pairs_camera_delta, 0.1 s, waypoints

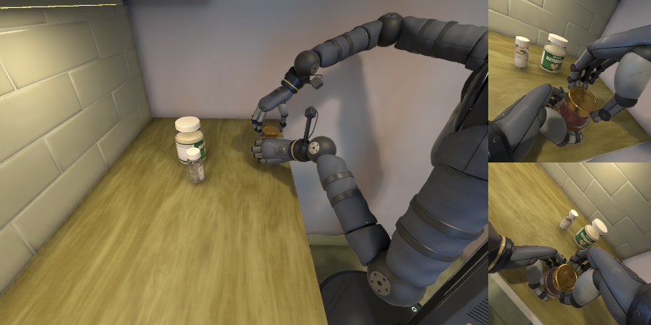R 87 -107 761, 0 82 57, -96 15 -22, 54, tips 15 13 124, 21 82 125, 4 80 125, -13 75 122, -27 77 109. L 86 -57 793, -5 -6 100, 100 -2 5, 63, tips 15 -8 124, 21 -86 125, 5 -87 125, -13 -85 122, -28 -83 109. Camera 450, 1 -82 -57

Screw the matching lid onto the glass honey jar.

R: position x=+0 y=+2 z=+1 rotation rx=-0.2 ry=+21.6 rz=+15.2 grip=-14 thumb thumb_x=+0 thumb_y=+14 thumb_z=-2 index index_x=-1 index_y=-7 index_z=+0 middle middle_x=+0 middle_y=-5 middle_z=+0 ring ring_x=+0 ring_y=+0 ring_z=+0 little little_x=+0 little_y=+0 little_z=+0 | L: position x=-1 y=+0 z=+0 rotation rx=+0.2 ry=+0.0 rz=-0.1 grip=-15 thumb thumb_x=+0 thumb_y=-22 thumb_z=-2 index index_x=+0 index_y=+12 index_z=-1 middle middle_x=+0 middle_y=+5 middle_z=+0 ring ring_x=+0 ring_y=+4 ring_z=+0
